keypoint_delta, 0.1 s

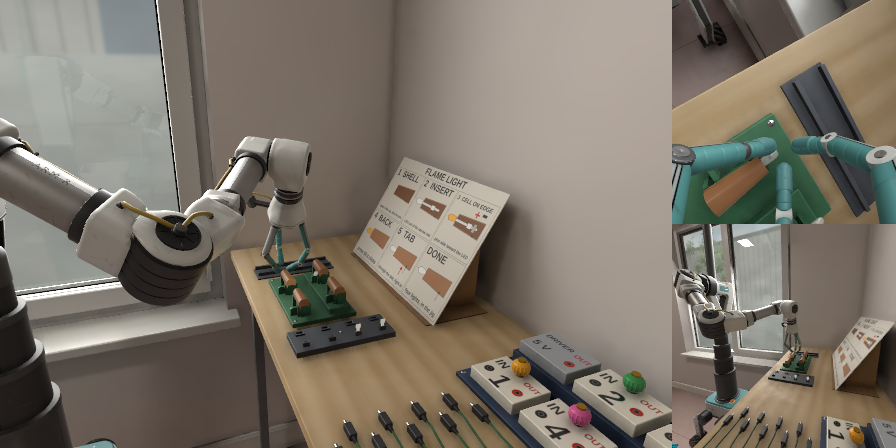R -125 441 970, -13 93 34, 64 -18 75, 17, tips 0 -15 199, 13 7 199, -13 8 200. Base. Camera 492, 0 33 95, 100 0 0

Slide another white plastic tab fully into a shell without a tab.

R500514499503499503497500496i500500501m500500500 B500500500
